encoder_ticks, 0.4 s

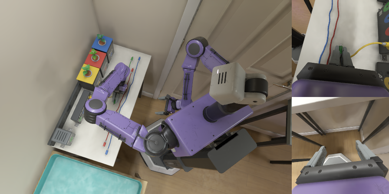R joints 99 -10 33 132 -18 80 113, 264 27 818, 47 48 -74, 72 -70 0, 94. L joints 89 35 63 91 47 127 140, 427 264 875, -41 49 -77, 77 64 0, 12. Torso joints 794. Base. Camera 70 362 1967, 24 -24 -94, -52 -85 8
3176,1938,2420,3555,1848,2954,3337,94,3062,2444,2760,3079,2588,3496,3640,12,794,0,0,2048

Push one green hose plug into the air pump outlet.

3176,1938,2421,3555,1849,2954,3337,94,3155,2614,2734,3262,2516,3439,3621,0,795,0,0,2048
